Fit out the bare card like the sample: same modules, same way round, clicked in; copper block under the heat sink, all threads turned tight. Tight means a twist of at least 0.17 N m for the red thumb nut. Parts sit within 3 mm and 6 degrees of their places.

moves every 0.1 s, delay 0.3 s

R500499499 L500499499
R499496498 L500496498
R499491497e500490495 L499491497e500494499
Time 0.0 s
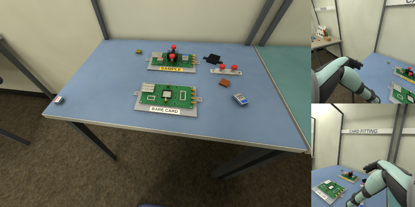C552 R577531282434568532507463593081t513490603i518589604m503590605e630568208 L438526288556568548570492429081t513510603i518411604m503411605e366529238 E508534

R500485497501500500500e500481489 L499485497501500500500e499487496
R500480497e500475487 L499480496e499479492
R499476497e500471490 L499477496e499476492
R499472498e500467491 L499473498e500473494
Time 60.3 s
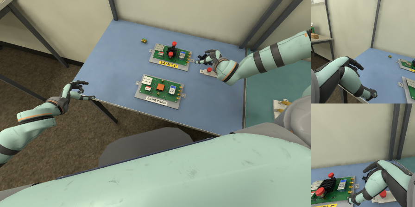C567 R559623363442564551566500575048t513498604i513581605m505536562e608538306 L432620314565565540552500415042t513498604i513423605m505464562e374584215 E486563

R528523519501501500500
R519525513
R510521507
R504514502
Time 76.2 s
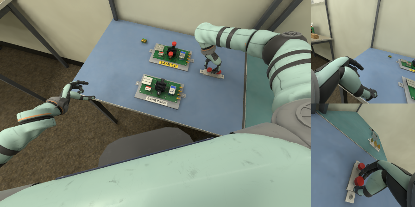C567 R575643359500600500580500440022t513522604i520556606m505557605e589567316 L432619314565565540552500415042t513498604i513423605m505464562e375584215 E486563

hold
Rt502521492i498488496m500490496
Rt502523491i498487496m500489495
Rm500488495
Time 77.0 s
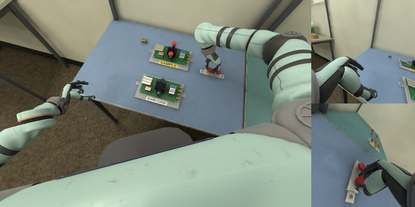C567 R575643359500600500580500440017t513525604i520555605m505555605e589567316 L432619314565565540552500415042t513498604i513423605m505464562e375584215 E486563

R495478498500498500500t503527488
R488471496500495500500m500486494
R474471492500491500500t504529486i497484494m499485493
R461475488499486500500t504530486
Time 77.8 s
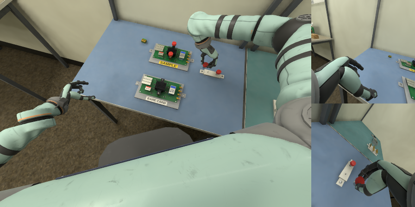C567 R558627355500600500591500458016t512526604i519554605m504555605e587557320 L432619314565565540552500415042t513498604i513423605m505464562e375584215 E486563

R450498485499483501500
R451500485500482500500
R451503486500482500500
R453507486500483501500
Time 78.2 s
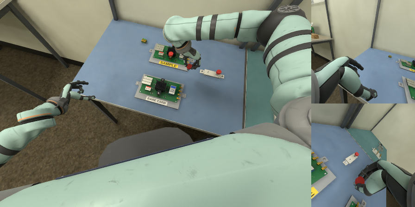C567 R536625349500600500599500483016t512526604i519554605m504555605e575556325 L433619314565565540552500415042t513498604i513423605m505464562e375584215 E486563

R460510488500486501500
R470512490500490500500
R483511494500494500500
R493509497500497501500
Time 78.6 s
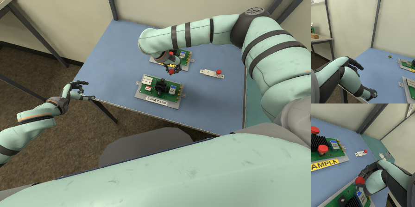C567 R516628343500600500600500508016t512526604i519554605m504555605e559561326 L433620314565565540552500415042t513498604i513423605m505464562e375584215 E486563

hold
hold
hold
R501499499
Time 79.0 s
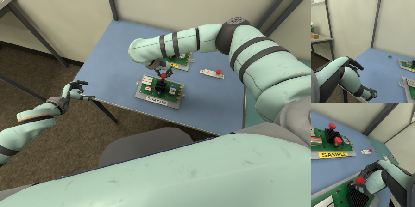C567 R510633342500600500599500514016t512526604i519554605m504555605e555565325 L433619314565565540552500415042t513498604i513423605m505464562e375584215 E486563

hold
hold
R502499500
hold
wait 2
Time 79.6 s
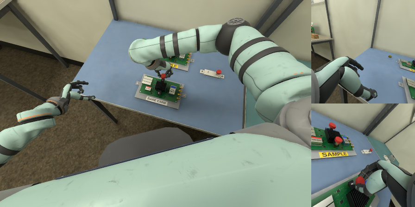C567 R511633342500600500599500514016t512526604i519554605m504555605e555565325 L433620314565565540552500415042t513498604i513423605m505464562e375584215 E486563

R502500500t503528487
R502502501t502526489i499485495m501486494
R502503500i499486495
R502504499t503525490m500487494e501509497
R501504499t503523491i497488496m499487494
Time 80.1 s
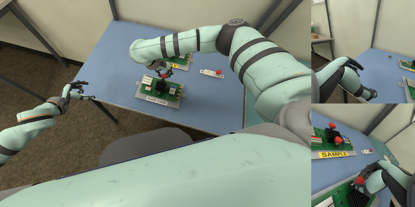C567 R511633342500600500599500514016t511526604i520554605m504555605e555566325 L433619314565565540552500415042t513498604i513423605m505464562e375584215 E486563

R501503499500502500500t503520492i497490496m499489495
R501502500500513500500t503519493i498491497
R501500500500527500500m500490496
R502499499501539500500t504525490i498488496m500488495
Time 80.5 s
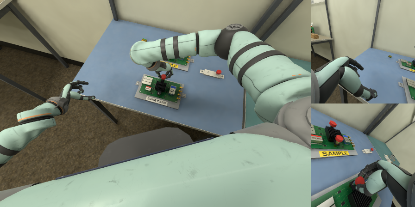C567 R511635342500600500599500514016t511525604i520554605m505555605e555568324 L433620314565565540552500415042t513498604i513423605m505464562e375584215 E486563

R502499499501547500500t505528488i498487495m500486494
R502499499500550501500
R503499499500551501500
R503499499500551500500
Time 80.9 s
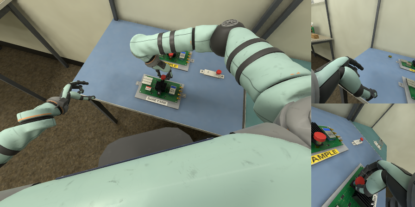C567 R511636343500600500591500459017t511525604i520554605m505555605e551565325 L433620314565565540552500415042t513498604i513423605m505464562e375584215 E486563

R502499499500550500500
R502499498500550500500
R502499498500551500500
R502499498500551501500
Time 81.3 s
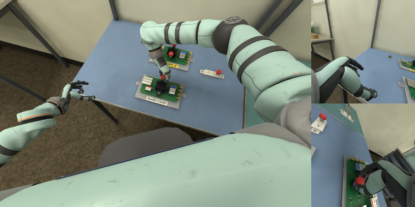C567 R511636342500600500536500407016t510525604i521553604m505555605e555564325 L433620314565565540552500415042t513498604i513423605m505464562e375584215 E486563

R502499498501550501500t507527488i497488496
R502499498501550500500e542499491
R502499498500550500500
R502499498500550501500
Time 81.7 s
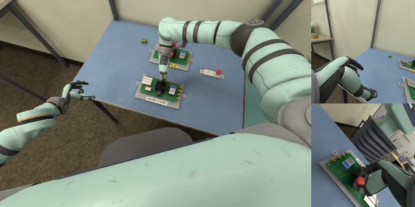C567 R511636342500600500469500405016t510525604i521553604m506555605e566565324 L433620314565565540552500415042t513498604i513423605m505464562e375584215 E486563

R502500498501551501500e536490487
R502500498501551500500
R502500498501549500500t505525490
R501500497500543500500
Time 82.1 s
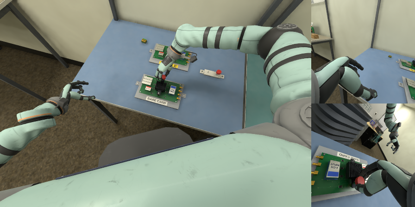C567 R511636342501600500407501463016t512526604i520554605m505555605e588563318 L432620314565565540552500415042t513498604i513423605m505464562e375584215 E486563

R500500496500537501500e511504493
R500500496500536501500e517533482
R501500497501542500500e512545479
R500500497501548500500
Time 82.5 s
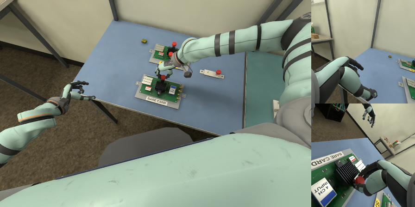C567 R512636342501600499403502522017t512525604i520554605m505555605e593555318 L433620314565565540552500415042t513498604i513423605m505464562e375585216 E486563

R500499498502551500500
R500499498502551500500
R499499499501551500500
R499499499501551499500e462537497
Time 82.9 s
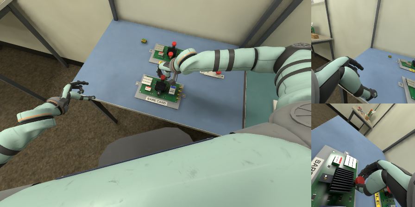C567 R511636342500600498438502578016t512526604i520554605m505555605e597571310 L432620314565565540552500415042t513498604i513423605m505464562e375584215 E486563

R500499499501551499500t504524490m499487494
R500499499501545499500i498487496
R500499499501526499500t503523491m500488495
R500499499501509499500t503524490
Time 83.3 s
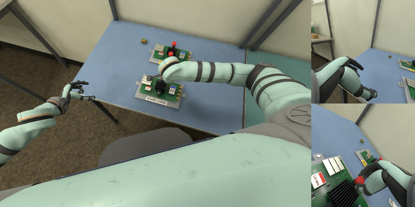C567 R511636342499600499521502598017t513525604i520555605m505554605e581591307 L432620314565565540552500415042t513498604i513423605m505464562e375584215 E486563

Rt503525489i498486495m500487494
hold
Rt502517494i499490497m500491496
R501498499500497499500t501505498i500497499m500497499
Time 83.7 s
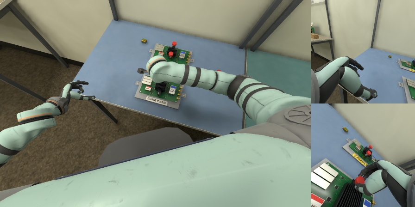C567 R511636342499600499544501590017t513526604i520555605m505555605e574597304 L432620314565565540552500415042t513498604i513423605m505464562e375584215 E486563

R502498498500493500500t500499500i500501500m501501500
R501498499501486500500t500499500i499502500m500501500
R501498499501477500500t499498500i499502500m500502500e521479510
R501498499500464500500t499498500i500502500m500502500
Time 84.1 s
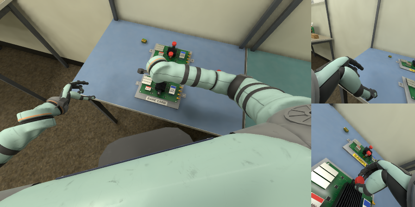C567 R511636342500600499540501592019t514524604i521556605m505555605e575596304 L433620314565565540552500415042t513498604i513423605m505464562e375584215 E486563

R501498499499453500500t499494500i500504500m500505500
R502498499500448500500t499495500
R502498500500446501500i500502500e532460504
R501498500499446501500m500501500
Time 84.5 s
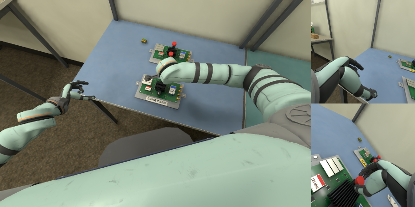C567 R511636342500600499499501600023t513522604i520558605m505558605e584589307 L433620314565565540552500415042t513498604i513423605m505464562e375584215 E486563

R501498500499448501500t500499501m500499500
R501498500499455501500m500499500e499459516
R500497500500462501500
R501497501500464501500
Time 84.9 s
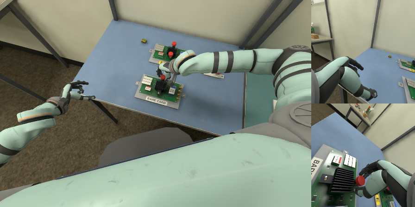C567 R511637342501600499420502560031t513518604i520561605m505561605e597568311 L432620314565565540552500415042t513498604i513423605m505464562e375584215 E486563

R501498502500465500500e489494508
R500498501500464500500
R499498499499459500500
R499497499499453501500
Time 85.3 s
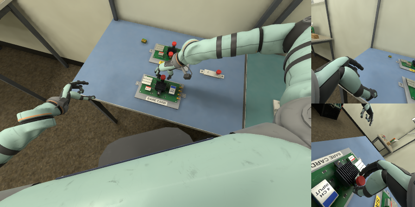C567 R512636342501600500400501509031t513517605i520561605m505561605e594557317 L433620314565565540552500415042t513498604i513423605m505464562e375584215 E486563

R499498499499448501500
R499498499500447500500
R499498499500447500500
R499498499501447499500
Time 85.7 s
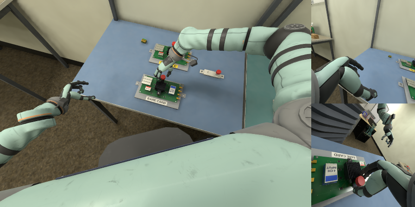C567 R512636342500600500412500452031t513517605i520561605m505561605e588563318 L432620314565565540552500415042t513498604i513423605m505464562e375584215 E486563

R500499499501447499500
R501499499501447499500e456496507
R500498499501447499500
R500498499501446499500
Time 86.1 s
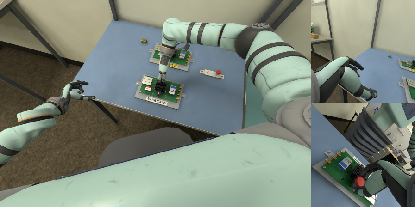C567 R511636342499600500474500403031t513517605i520561605m505561605e570567323 L433620314565565540552500415042t513498604i513423605m505464562e375584215 E486563

R501499500501446499500
R501499500501447499500e483496501
R501498499502447499500
R501498498501447499500
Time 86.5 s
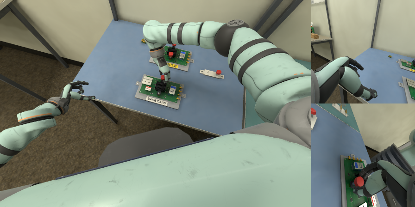C567 R511636342499600499552500415031t513517605i520561605m505561605e555566325 L433620314565565540552500415042t513498604i513423605m505464562e375585215 E486563

R501499499501448500500
R501499499500448500500
R501499499500447500500
R501499499500448500500
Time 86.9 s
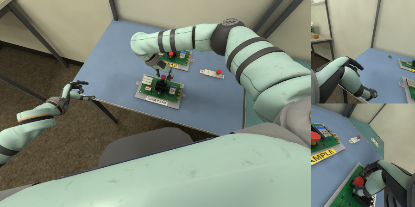C567 R511636342500600500598500479031t513517605i520561605m505561605e551565325 L433620314565565540552500415042t513498604i513423605m505464562e375584215 E486563

R501499499501457500500
R502499499501477500500
R501499499
hold
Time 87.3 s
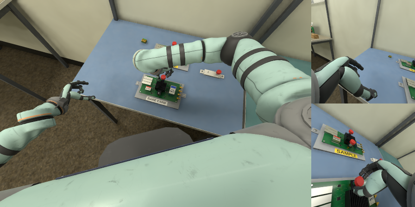C567 R511636342500600499584500555031t513517605i520561605m505561605e561573323 L433620314565565540552500415042t513498604i513423605m505464562e375584215 E486563

hold
hold
Rt500503500i500498500m500499500
Rt500506500i500495500m500496500
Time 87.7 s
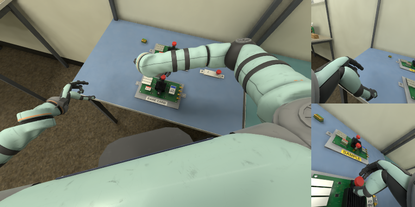C567 R511636342500600500576500565031t513517605i520561605m505561605e565576321 L433620314565565540552500415042t513498604i513423605m505464562e375584215 E486563

Ri500495500
Rt500506500i500495500m500496500
Ri500496500m500496500
Rt501510497i499495499m500497499
Rt502520493i498490497m500492497
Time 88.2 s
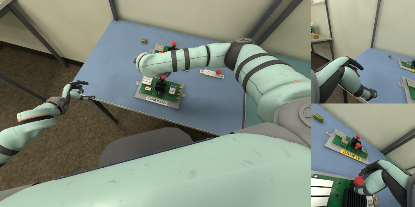C567 R511636342500600500576500565022t513522605i520557605m505557605e565576321 L433620314565565540552500415042t513498604i513423605m505464562e375584215 E486563

Rt503528488i498486495m500488495
Rt503527488i498485495m499488495
R501498499500511500500t503528488i498484495m499487495
R501499500500525501500t502522491i498487496m499490496
R501499500500538501500t502521492
R501499500500548500500t503520493i498489497m500492497
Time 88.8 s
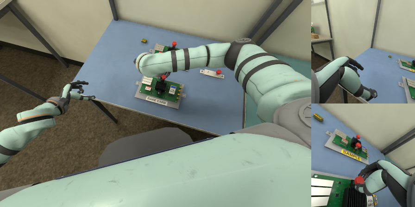C567 R511636342500600500578500563017t513526604i520555605m505555605e565576321 L433620314565565540552500415042t513498604i513423605m505464562e375584215 E486563

R501499500500552500500t503519493
R502498500500553500500
R502499500500554500500t503516495i498491497m501494498
R502499500500554500500t503515495m501495498
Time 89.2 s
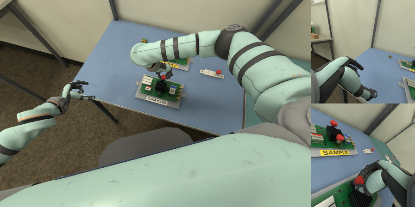C567 R511636342500600500600500506017t512525604i520555606m504554604e556569324 L433620314565565540552500415042t513498604i513423605m505464562e375584215 E486563

R502498500500553501500t503514496
R502499499500554501500i499492498
R502499499500553500500t503518494i499490497m500493497
R503499499500553500500t503521492i499489496m500493497
